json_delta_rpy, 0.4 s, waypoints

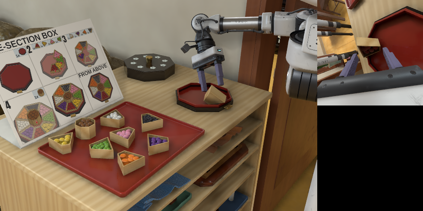R 612 -132 69, -53 36 -77, 83 1 -56, 66. Base. Camera -80 922 630, 59 -66 -46, -74 -67 1

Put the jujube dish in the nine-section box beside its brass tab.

{"arm": {"position": {"x": 3.3, "y": 1.0, "z": -2.7}, "rotation": {"roll": 2.4, "pitch": 4.1, "yaw": -0.4}}, "base": {"forward": -0.2, "left": 0.1, "turn_left": 0.0}}
